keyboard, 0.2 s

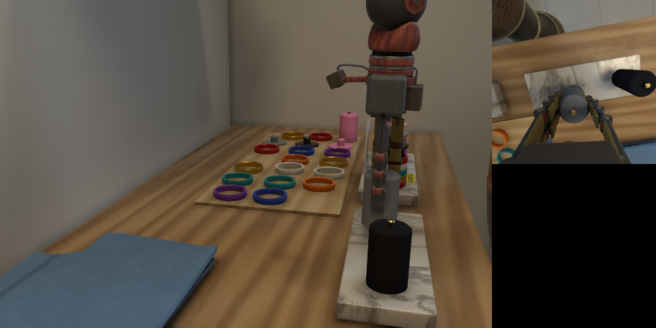R 208 256 751, -1 100 1, -39 1 -92, 52. Base. Camera 372, 0 27 96, 100 1 0

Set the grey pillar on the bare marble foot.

> d1 f1 s6 q10 x8
